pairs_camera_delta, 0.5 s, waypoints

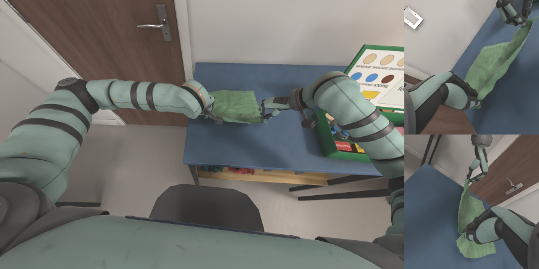R 231 -64 506, 1 46 89, -83 -49 26, 0, tips 12 37 104, 18 42 105, 3 37 103. L 22 -80 519, 2 46 89, -35 83 -42, 0, tips 12 -33 105, 19 -42 105, 2 -39 105. Base. Head 6 54. Camera 1341, -1 -47 -88

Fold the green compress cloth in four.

R: position x=-3 y=+65 z=+25 rotation rx=-0.5 ry=-0.9 rz=-1.7 thumb thumb_x=+5 thumb_y=+27 thumb_z=-15 index index_x=-2 index_y=-19 index_z=-10 middle middle_x=+1 middle_y=-4 middle_z=-3 | L: position x=-4 y=+65 z=+25 rotation rx=+2.0 ry=+0.8 rz=-0.2 grip=+1 thumb thumb_x=+5 thumb_y=-32 thumb_z=-17 index index_x=-4 index_y=+21 index_z=-12 middle middle_x=+2 middle_y=+8 middle_z=-5 | base forward=+0 left=+0 turn_left=+0.0
